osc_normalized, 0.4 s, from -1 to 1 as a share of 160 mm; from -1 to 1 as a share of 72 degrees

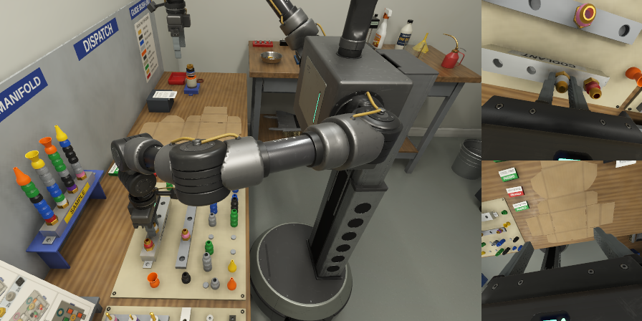R 556 -288 395, 0 0 -100, 0 -100 0, 110. L 609 246 47, 0 0 -100, 3 100 0, 24. Base. Camera 379 734 726, -4 -76 -65, -100 4 2

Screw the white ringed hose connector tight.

[0.000, 0.000, 0.000, 0.000, 0.000, 0.000, -1.00, 0.004, 0.002, 0.004, -0.001, 0.000, -0.258, 0.72, 0.000, 0.000, 0.000]
